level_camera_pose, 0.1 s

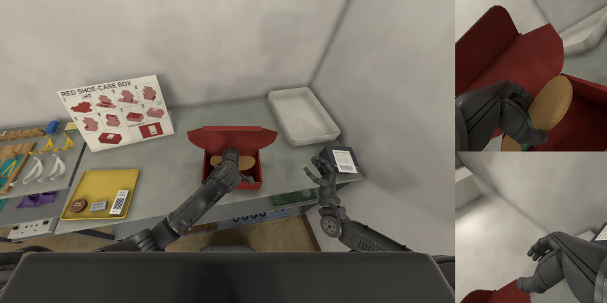R 290 498 281, -71 -22 67, 70 -22 68, 40, tips 12 13 105, 17 66 105, 3 66 105, -11 66 102, -23 67 92. L 28 589 347, 3 96 28, -15 28 -95, 51, tips 12 -6 104, 18 -70 105, 3 -69 105, -10 -65 103, -23 -66 92. Base. Head 0 56. Camera 712, 0 83 56, 100 0 0
R573625320429478567570478568040t500500500i500500500m500500500r500500500l500500500 L507647337503596528485528405051t500500500i500500500m500500500r500500500l500500500 B500500500 E500500

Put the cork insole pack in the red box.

L507653338502598518485518403036t501483498i500509500m500505499r499500500 E501500
